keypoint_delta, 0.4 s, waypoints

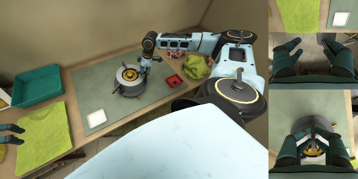R 67 502 434, -5 100 -3, -4 -3 -100, 3, tips 18 -10 130, 19 9 130, -19 9 131, -19 -10 131. L -407 350 13, 2 100 1, 89 -2 46, 62, tips 19 39 131, 19 -39 131, -19 -39 131, -19 39 131. Base. Head -34 59. Camera 664, 0 86 51, 100 0 0

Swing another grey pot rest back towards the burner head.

R500507500500499496500500505t500498500i500501500m500501500r500498500 L500500500496500498504500502t500500500i500500501m500500500r500500500 B500500500
